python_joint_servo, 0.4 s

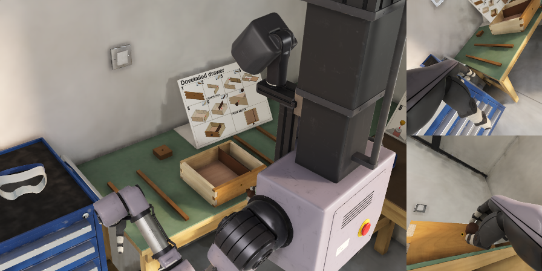R joints -5 10 53 -148 -75 -160, 463 -333 46, 99 -14 0, -7 -50 87, 24, tips 15 26 124, 22 65 126, 5 65 125, -12 43 56, -28 40 51. L joints 21 -1 111 20 -100 -26, 531 206 159, 0 0 -100, -82 57 0, 96, tips 15 12 123, 26 -106 124, 5 -106 126, -16 -107 122, -39 -99 105. Torso joints 455. Base. Camera -457 848 1281, 59 -59 -55, -71 -71 1
right.servo_j([-0.081, 0.182, 0.929, -2.585, -1.303, -2.793])
right.gripper.move(0.024)
right.move_thumb(0.015, 0.026, 0.124)
right.move_index(0.022, 0.065, 0.126)
right.move_middle(0.005, 0.065, 0.125)
right.move_ring(-0.012, 0.043, 0.056)
right.move_little(-0.028, 0.040, 0.051)
left.servo_j([0.360, -0.015, 1.945, 0.343, -1.740, -0.454])
left.gripper.move(0.096)
left.move_thumb(0.015, 0.012, 0.123)
left.move_index(0.026, -0.106, 0.124)
left.move_middle(0.005, -0.106, 0.126)
left.move_ring(-0.016, -0.107, 0.122)
left.move_little(-0.039, -0.099, 0.105)
torso.move(0.455)
base.move(0.000, 0.000, 0.000)

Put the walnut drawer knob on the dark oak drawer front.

right.servo_j([-0.057, 0.183, 0.906, -2.588, -1.301, -2.789])
right.gripper.move(0.010)
right.move_thumb(0.016, 0.040, 0.120)
right.move_index(0.021, 0.057, 0.123)
right.move_middle(0.005, 0.060, 0.123)
left.move_thumb(0.015, 0.012, 0.124)
left.move_index(0.026, -0.106, 0.125)
left.move_little(-0.040, -0.102, 0.103)
